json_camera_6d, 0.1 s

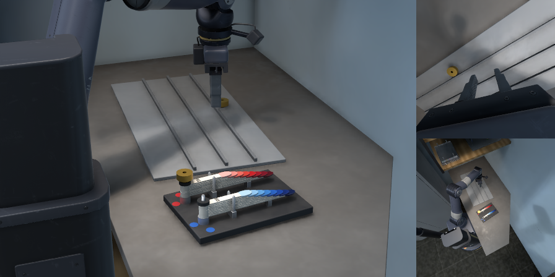R 15 -88 1462, 1 90 43, 4 43 -90, 41. Base. Camera 1402, -1 -90 -43
{"arm": {"position": [0.015, -0.088, 1.462], "rotation": [0.999, -0.024, 0.028, 0.035, 0.426, -0.904], "gripper": 0.041}, "base": [0.000, 0.000, 0.000]}

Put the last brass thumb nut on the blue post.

{"arm": {"position": [0.021, -0.100, 1.496], "rotation": [0.983, -0.094, 0.157, 0.183, 0.426, -0.886], "gripper": 0.041}, "base": [0.000, 0.000, 0.000]}
